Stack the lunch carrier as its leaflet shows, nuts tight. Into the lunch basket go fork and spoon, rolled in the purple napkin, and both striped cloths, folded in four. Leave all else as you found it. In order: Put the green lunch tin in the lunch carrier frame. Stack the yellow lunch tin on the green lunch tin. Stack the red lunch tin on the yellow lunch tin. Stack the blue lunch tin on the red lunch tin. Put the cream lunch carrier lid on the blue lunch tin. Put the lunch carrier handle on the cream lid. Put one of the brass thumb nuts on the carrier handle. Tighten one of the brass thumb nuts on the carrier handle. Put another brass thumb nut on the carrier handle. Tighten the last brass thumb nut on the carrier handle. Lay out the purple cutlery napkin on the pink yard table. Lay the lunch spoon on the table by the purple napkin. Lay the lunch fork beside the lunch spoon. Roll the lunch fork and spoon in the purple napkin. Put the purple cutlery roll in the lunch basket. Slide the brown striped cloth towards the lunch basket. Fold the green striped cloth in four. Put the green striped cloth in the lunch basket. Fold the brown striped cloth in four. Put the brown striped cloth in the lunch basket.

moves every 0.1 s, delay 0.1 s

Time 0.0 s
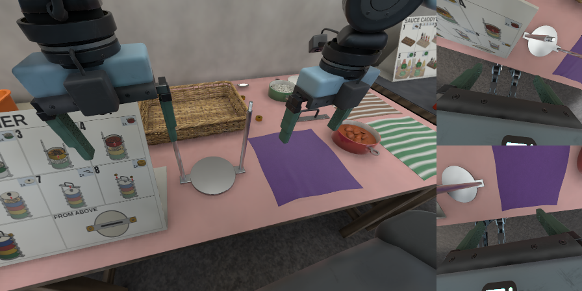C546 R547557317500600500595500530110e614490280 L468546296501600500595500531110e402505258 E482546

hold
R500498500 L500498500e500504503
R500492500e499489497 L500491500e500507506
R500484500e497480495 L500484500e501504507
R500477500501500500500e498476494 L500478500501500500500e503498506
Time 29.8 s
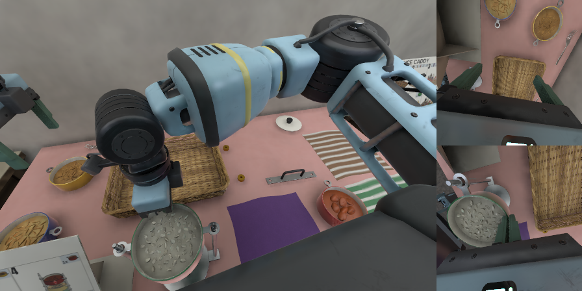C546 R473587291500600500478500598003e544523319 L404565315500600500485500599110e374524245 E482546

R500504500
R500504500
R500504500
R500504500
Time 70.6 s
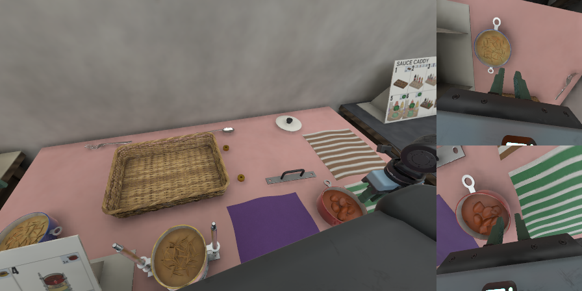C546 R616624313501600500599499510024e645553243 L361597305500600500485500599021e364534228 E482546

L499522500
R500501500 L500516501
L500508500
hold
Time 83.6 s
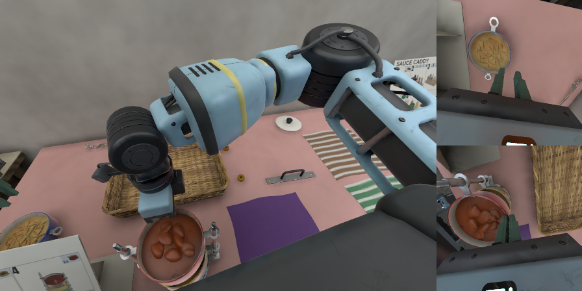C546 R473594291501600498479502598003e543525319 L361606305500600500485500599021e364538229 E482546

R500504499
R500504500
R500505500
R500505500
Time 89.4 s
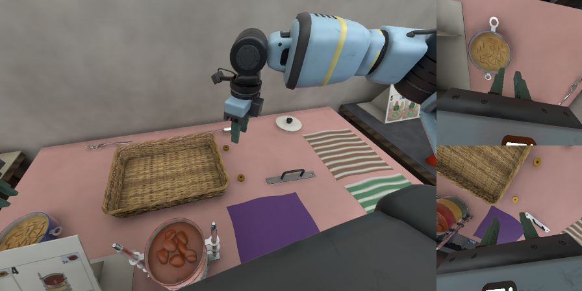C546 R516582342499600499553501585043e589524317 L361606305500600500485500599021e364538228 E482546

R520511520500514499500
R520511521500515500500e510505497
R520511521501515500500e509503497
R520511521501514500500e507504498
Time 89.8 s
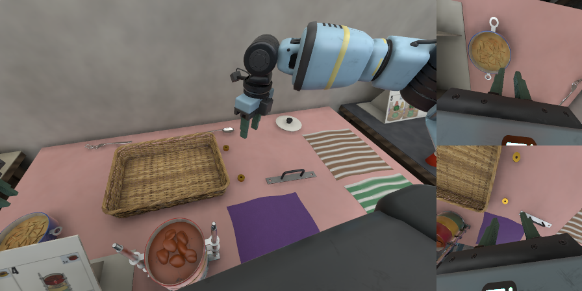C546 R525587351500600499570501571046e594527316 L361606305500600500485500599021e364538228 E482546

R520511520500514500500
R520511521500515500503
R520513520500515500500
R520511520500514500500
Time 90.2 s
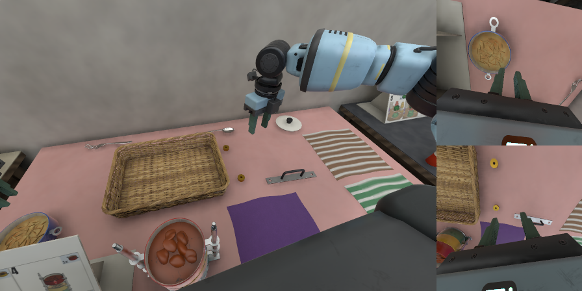C546 R534592360499600499584501554049e597530315 L361606305500600500485500599021e364538228 E482546

R518510518500513500500
R515508515500511500500
R511506512500508500500
R508504508501505500500
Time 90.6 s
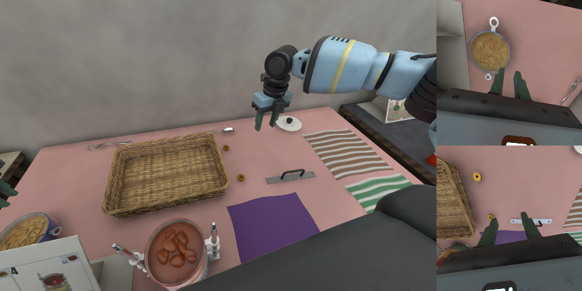C546 R542596368499600499593501536049e598533315 L361606305500600500485500599021e364538228 E482546

R504502504501503500500
hold
hold
R499500500
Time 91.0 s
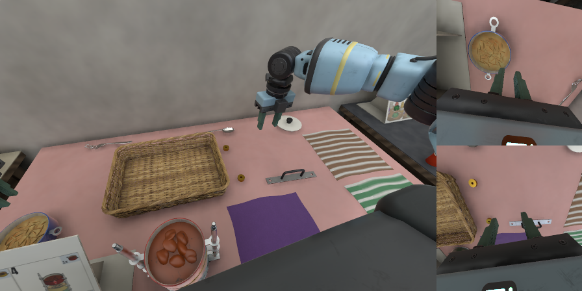C546 R544597370499600500595501531049e598533315 L361606305500600500485500599021e364538228 E482546

hold
Le501493501
Le502487503
Le503484504
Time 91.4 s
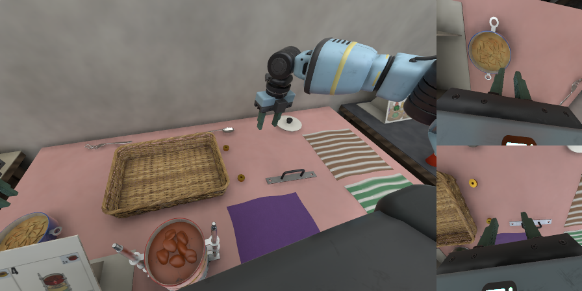C546 R544597370499600500595501531049e598533315 L361606305500600500485500599021e364537229 E482546

Le503485503
Re498496500 L501500500e503483504
Le505483505
R500499500500500500500 Le505485506
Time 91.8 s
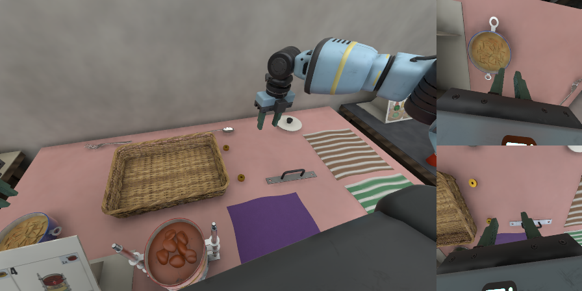C546 R544597370499600500595501531049e598533315 L361606305500600500485500599021e366530230 E482546

Le505487507
Le506484508
R500500500 Le507483508
Re499497500 Le507487506
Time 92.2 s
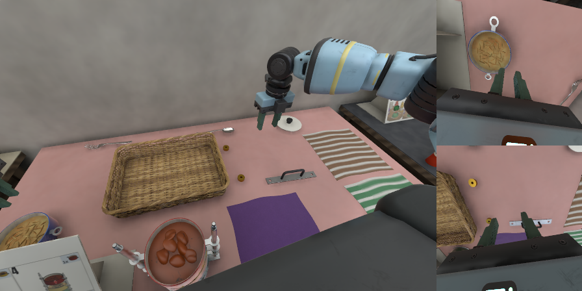C546 R544598370499600499595501531049e598533315 L361606305499600500485500599021e368523233 E482546

hold
hold
hold
hold
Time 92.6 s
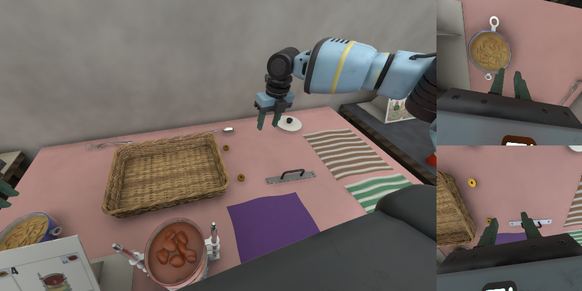C546 R544597370499600500595501531049e598532315 L361606305499600500485500599021e370520234 E482546

hold
L500504500
L499510500
L498516501500500499500e496514502
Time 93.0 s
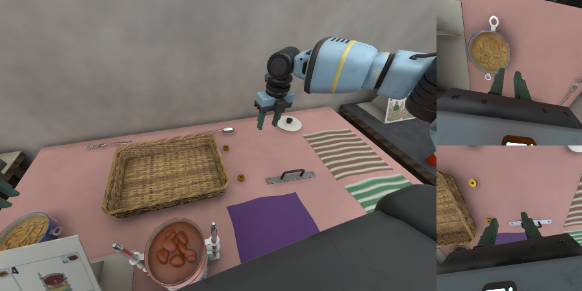C546 R544597370499600500595501531049e598532315 L361607305499600500485500599021e370520235 E482546

Re501503500 L498520501e495520500
L498522500e495522501
L498519501e497517501
L498523499e497520502
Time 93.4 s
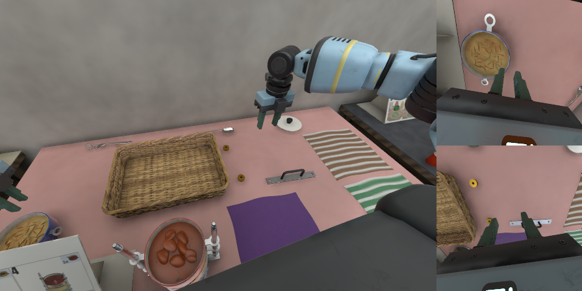C546 R544597370499600500595501531049e598532315 L360616306500600500485500599021e368527235 E482546

L498521501e498518501
L498516501500501500500e499515501
L499509500e499510500
L500504500
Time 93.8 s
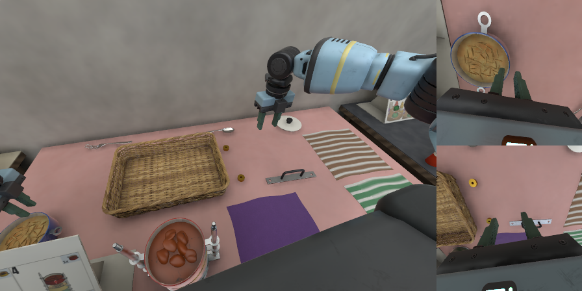C546 R544597370499600500595501531049e598533315 L359624306500600500486500599021e367535236 E482546

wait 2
L500500500
hold
L500502500
L500503500e499505498
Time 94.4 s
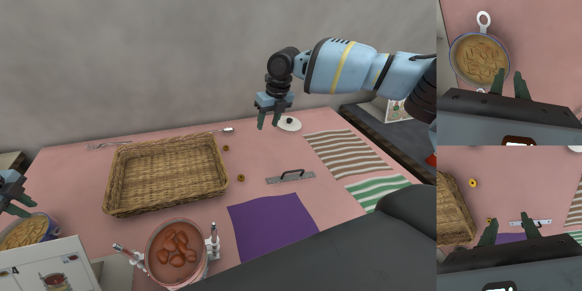C546 R544598370499600500595501531049e598533315 L359625306500600500486500599021e367536236 E482546

L500504500e498508496
L500505500
L501506500
L501505501
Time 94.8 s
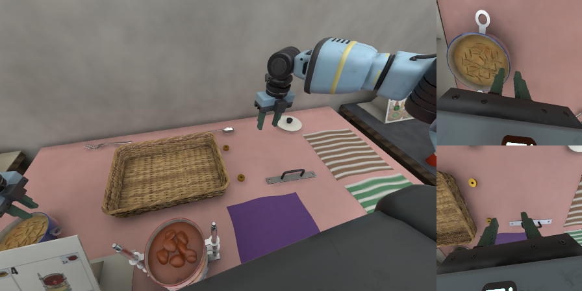C546 R544597370499600500595501531049e598532315 L359626305500600500486500599021e367539235 E482546

L501506500e499508497
L500506499
L500506499
L501504501
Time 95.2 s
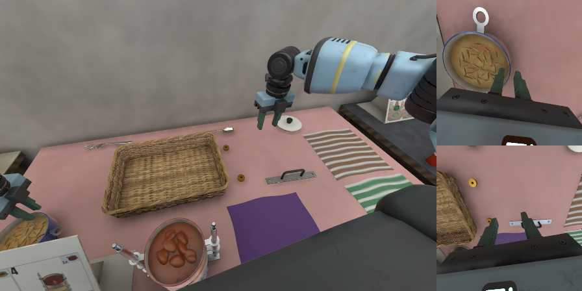C546 R544597370499600500595501531049e598532315 L359629305501600500486500599021e367541235 E482546

L501503501
L500502500
hold
hold
L500500500500500500479
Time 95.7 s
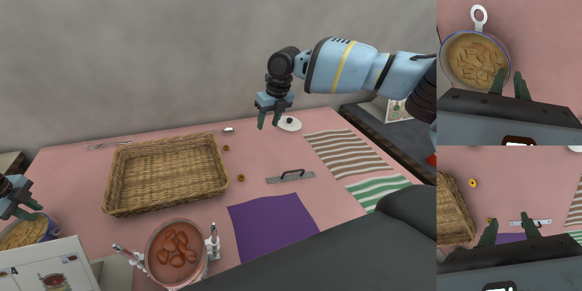C546 R544597370499600500595501531049e598532315 L360630305501600500486500599021e367542236 E482546

hold
hold
hold
hold
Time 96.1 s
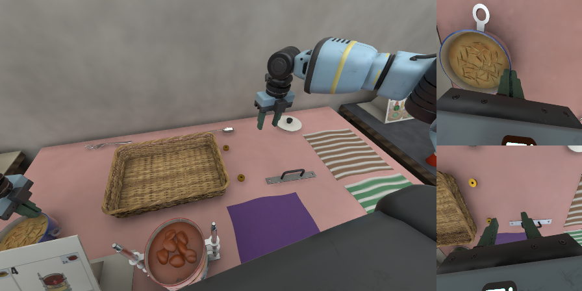C546 R544597370499600500595501531049e598532315 L360630305501600500486500599003e367542236 E482546

hold
L499498500
L499494500
L500488500
L501484500
L501483500
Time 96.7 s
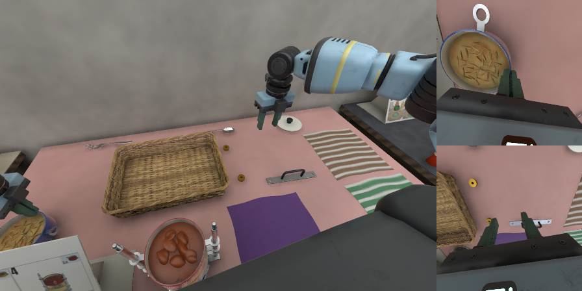C546 R544597370499600500595501531049e598532315 L360627305500600501486499599003e366541235 E482546

L500483500
L500483500
L501485499
L501489500
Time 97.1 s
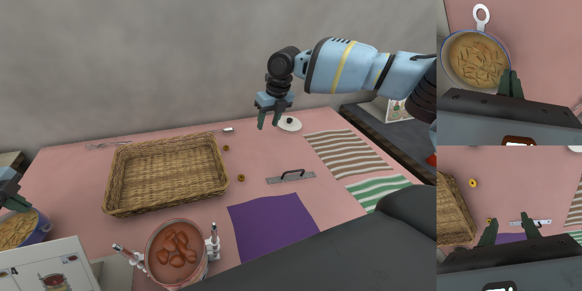C546 R544597370499600500595501531049e598532315 L360620305500600500486500599003e366538233 E482546

L500492500
hold
hold
R500500500
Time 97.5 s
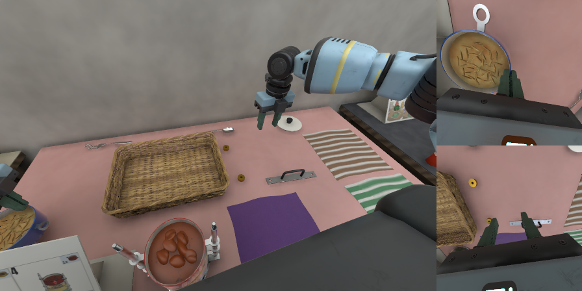C546 R544597370499600500595501531049e598532315 L360618305500600500486500599003e366537232 E482546

hold
L501498500
L503493501
L505486502
L507479503498499500500
L508475504
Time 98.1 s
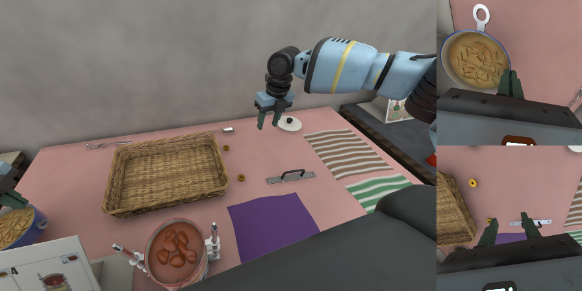C546 R544597370499600500595501531049e598532315 L361615306500600501486500599003e366536232 E482546

L510471506
L511469506499500499500
L511468506
L511469505
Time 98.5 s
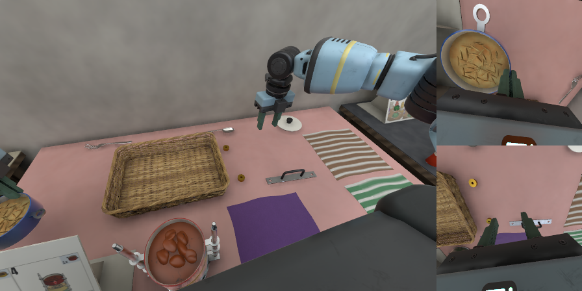C546 R544597370499600500595501531049e598532315 L365603308501600499485501599003e366531233 E482546

L513470505499500500500
L516473506
L522479507e506488507
L526484507499499500500e507488508
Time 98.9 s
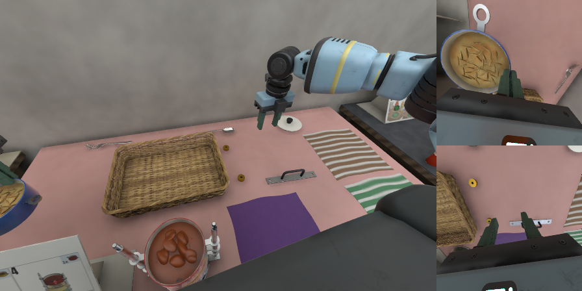C546 R544597370499600500595501531049e598532315 L371590311501600499485501599003e368526234 E482546

L529487507e507491509
L531488507e507492509
L531490506e508492511
L531488507499499499500e508491511
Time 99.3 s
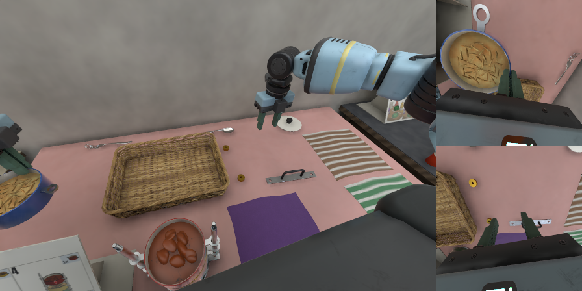C546 R544597370499600499595501531049e598532315 L383585314501600498484502599003e371522238 E482546

L531488507e510492513
L531489507e510493512
L531488507e511491512
L531489507e512491512
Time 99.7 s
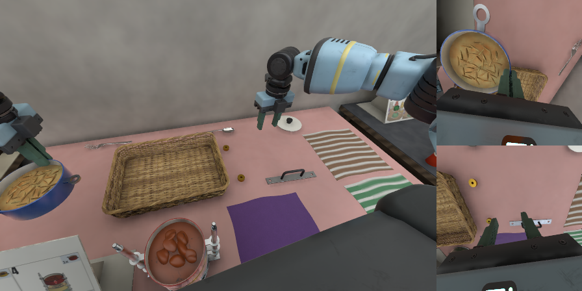C546 R544597370499600499595501531049e598532315 L397580317502600498483502598003e375519243 E482546

L531489507e513492514
L531490507499499500500e513493513
L530487507e514490512
L530488507
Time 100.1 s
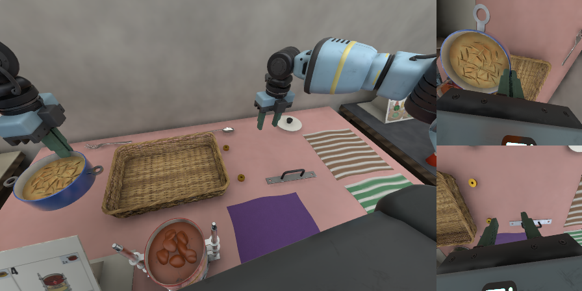C546 R544597370499600499595501531049e598532315 L411576320502600498482502598003e380515249 E482546

L531489507
L531490506
L531489504500499500500
L531490500
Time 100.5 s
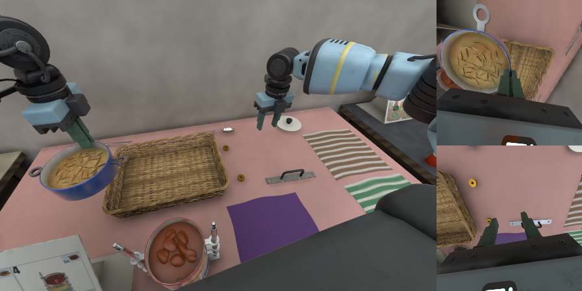C546 R544598370499600499595501531049e598533315 L424572323502600498482502598003e387513256 E482546

L530492495
L530494490
L530495488499499500500e511489503
L530494486
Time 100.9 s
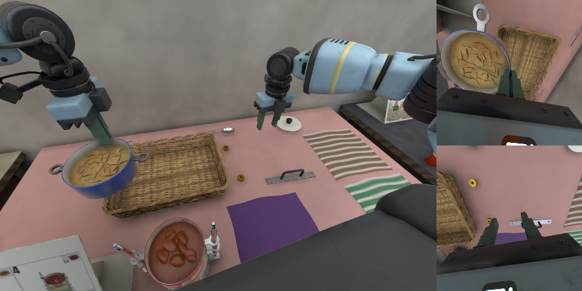C546 R544598370499600499595501531049e598533315 L438569322502600499481502598003e392510259 E482546

L530494486
L530495486
L530495487
L530495487499499500500
